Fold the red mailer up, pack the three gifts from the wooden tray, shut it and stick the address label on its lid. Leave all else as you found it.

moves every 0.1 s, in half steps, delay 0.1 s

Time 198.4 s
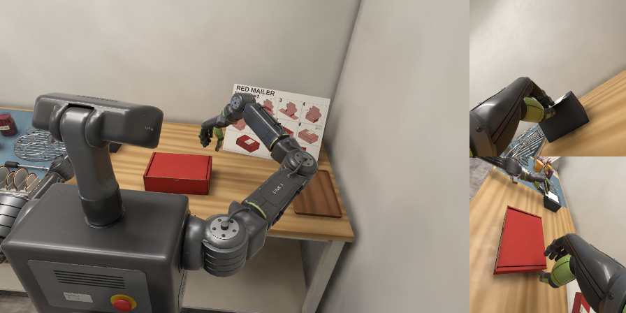C534 R488650483500600499412501548034t515522624i521571625m504571625r487573622l473575609e551620413 L370670513507550586495587450002t515464626i521446626m504446626r487448622l472447609e348679387

Lt502484494i499510497m500502498r500504499
Lt502482493m500503499
Li500509497r501504498
Lt502486494i500511496
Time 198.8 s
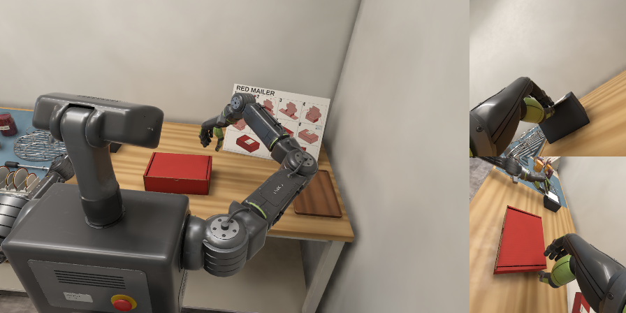C534 R488650483500600499412501548034t515522624i521571625m504571625r487573622l473575609e551620413 L370670513507550587495587451000t515461624i520447626m504447624r487450622l472451609e348679387

Lt502487495
Lr501504498
Lt501486495i498510496
hold
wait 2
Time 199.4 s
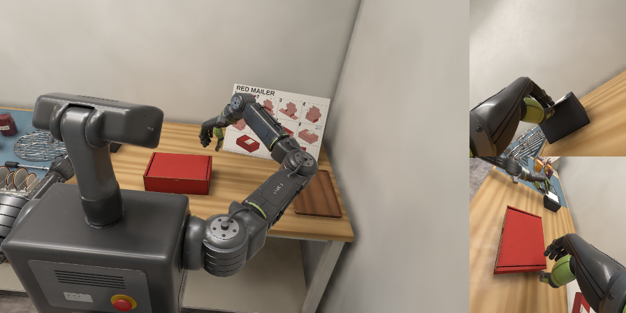C534 R488650483500600499412501548034t515522624i521571625m504571625r487573622l473575609e551620413 L370670513507549587495587451000t515461624i521448626m504448624r487450622l472451609e348680387

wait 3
L501500496
L501496494
L500488490
L499478484
